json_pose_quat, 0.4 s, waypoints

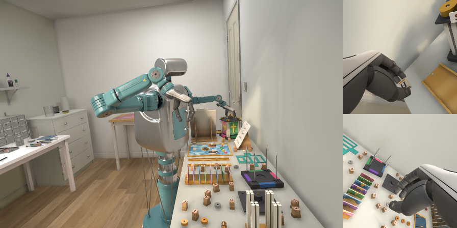R 360 -400 334, 0 0 -100, 99 17 0, 19, tips 15 30 124, 22 65 126, 4 64 125. L 317 663 107, -1 0 -100, -97 -24 1, 21, tips 15 -29 125, 22 -64 126, 4 -65 126. Base. Camera 738 -1182 507, -48 86 -17, 88 48 -8
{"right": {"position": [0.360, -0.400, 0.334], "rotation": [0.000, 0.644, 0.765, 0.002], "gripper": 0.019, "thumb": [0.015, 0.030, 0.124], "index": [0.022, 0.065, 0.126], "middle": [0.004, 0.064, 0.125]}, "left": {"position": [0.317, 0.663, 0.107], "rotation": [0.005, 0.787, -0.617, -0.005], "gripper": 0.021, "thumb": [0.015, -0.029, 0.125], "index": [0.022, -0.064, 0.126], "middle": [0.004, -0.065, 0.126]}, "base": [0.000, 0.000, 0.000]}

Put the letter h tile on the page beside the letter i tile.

{"right": {"gripper": 0.020}, "left": {"position": [0.328, 0.646, 0.168], "rotation": [0.005, 0.635, -0.772, -0.006], "gripper": 0.006, "thumb": [0.015, -0.034, 0.123], "index": [0.021, -0.061, 0.125], "middle": [0.004, -0.063, 0.125]}}
